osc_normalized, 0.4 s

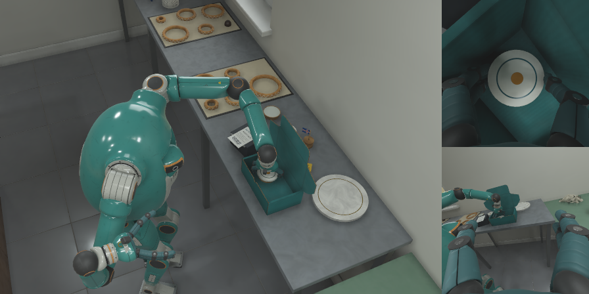R 191 -402 312, 80 59 -11, 56 -80 -19, 126, tips 0 -75 146, 12 74 147, -12 74 147. L 515 112 30, 6 36 -93, 98 -18 0, 81, tips 0 54 145, 12 -46 146, -12 -43 147. Base. Camera 453 -1099 1548, -8 66 -75, 99 13 1

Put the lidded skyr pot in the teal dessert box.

[0.000, 0.000, 0.000, 0.000, 0.000, 0.000, -1.00, 0.000, 0.000, 0.000, 0.000, 0.000, 0.000, 0.000, 0.000, 0.000, 0.000, 0.000, 0.000, 0.000, 0.000, 0.000, -0.35, 0.000, 0.077, -0.002, 0.000, -0.077, 0.001, 0.000, -0.055, 0.002, 0.000, 0.000, 0.000]
